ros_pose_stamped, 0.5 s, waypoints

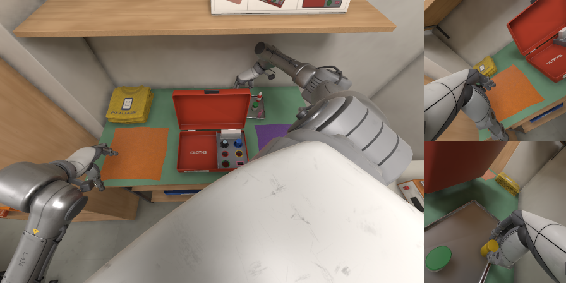R 536 -624 51, 0 0 -100, 62 78 0, 23, tips 15 28 134, 26 67 136, 7 67 135, -11 44 65. L 478 98 190, 0 0 -100, -81 59 0, 104, tips 9 10 133, 25 -112 135, 6 -113 135, -11 -113 131. Base. Head -40 60. Camera 106 -46 710, 39 -32 -86, -64 -77 0
right_pose: {position: {x: 0.5361, y: -0.6237, z: 0.0509}, orientation: {x: 0.328, y: 0.945, z: 0.001, w: 0.000}}
right_gripper: {position: 0.0227}
right_thumb: {thumb_x: 0.0149, thumb_y: 0.0279, thumb_z: 0.1339}
right_index: {index_x: 0.0263, index_y: 0.0671, index_z: 0.1357}
right_middle: {middle_x: 0.0072, middle_y: 0.0665, middle_z: 0.1352}
right_ring: {ring_x: -0.0105, ring_y: 0.0435, ring_z: 0.0654}
left_pose: {position: {x: 0.4783, y: 0.0979, z: 0.1905}, orientation: {x: 0.454, y: -0.891, z: 0.000, w: 0.002}}
left_gripper: {position: 0.1037}
left_thumb: {thumb_x: 0.0088, thumb_y: 0.0099, thumb_z: 0.1331}
left_index: {index_x: 0.0249, index_y: -0.1125, index_z: 0.1348}
left_middle: {middle_x: 0.0065, middle_y: -0.1126, middle_z: 0.1353}
left_ring: {ring_x: -0.0114, ring_y: -0.1133, ring_z: 0.1313}
base: {forward: 0.0000, left: 0.0000, turn_left: 0.000}
head: {pan: -0.695, tilt: 1.040}

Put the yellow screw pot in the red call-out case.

right_pose: {position: {x: 0.5304, y: -0.6221, z: 0.0880}, orientation: {x: 0.324, y: 0.946, z: 0.001, w: 0.000}}
right_gripper: {position: 0.0077}
right_thumb: {thumb_x: 0.0159, thumb_y: 0.0424, thumb_z: 0.1300}
right_index: {index_x: 0.0243, index_y: 0.0591, index_z: 0.1327}
right_middle: {middle_x: 0.0068, middle_y: 0.0608, middle_z: 0.1329}
right_ring: {ring_x: -0.0105, ring_y: 0.0447, ring_z: 0.0614}
left_pose: {position: {x: 0.4782, y: 0.0979, z: 0.1905}, orientation: {x: 0.454, y: -0.891, z: 0.000, w: 0.002}}
